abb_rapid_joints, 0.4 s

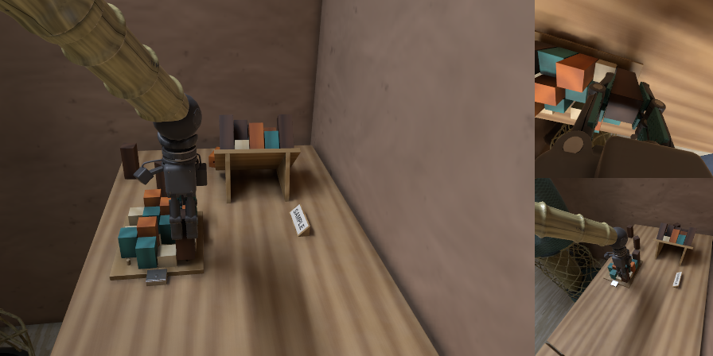R joints 145 50 11 121 -73 -50 67, 598 -398 106, -1 -1 -100, -43 -90 1, 37. Torso joints 655. Base. Camera 335 -1075 591, 50 73 -47, 83 -55 3
MoveAbsJ [144.7,49.6,11.5,120.8,-72.9,-50.2,66.8], vmax, fine, tool0;
g_MoveTo 37.1;
Set_torso [655.2];
Set_base [0.0,0.0,0.0];

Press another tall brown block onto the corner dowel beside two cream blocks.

MoveAbsJ [143.1,49.6,11.7,120.4,-73.8,-49.4,67.7], vmax, fine, tool0;
g_MoveTo 0.5;
